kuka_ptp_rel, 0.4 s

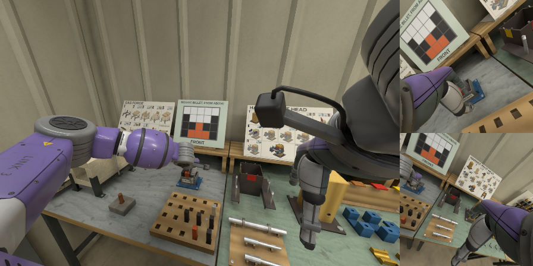R joints 151 29 -82 125 -93 98 -84, 408 -17 1103, 0 0 -100, 100 0 0, 96, tips 15 -12 123, 21 106 124, 4 106 125, -13 107 122. L joints -43 126 55 96 52 -56 77, 620 326 872, 4 12 -99, -95 -30 -8, 11, tips 15 -28 124, 16 -65 125, 7 -43 71, -10 -41 62. Torso joints 360. Base. Camera 187 46 1281, 82 46 -34, 49 -87 0

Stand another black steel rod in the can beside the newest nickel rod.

R: PTP_REL {A1 -0.10, A2 0.00, A3 -0.08, A4 0.03, A5 -0.09, A6 -0.06, A7 0.02}
L: PTP_REL {A1 2.16, A2 -9.60, A3 -0.40, A4 22.72, A5 -7.42, A6 -8.57, A7 10.74}
L: GRIP(12.1)
L: SET_thumb({thumb_x -0.1, thumb_y 0.7, thumb_z 1.0})
L: SET_index({index_x -0.7, index_y -1.0, index_z 0.0})
L: SET_middle({middle_x 0.3, middle_y 0.4, middle_z 1.2})
L: SET_ring({ring_x 0.0, ring_y 0.2, ring_z 1.7})
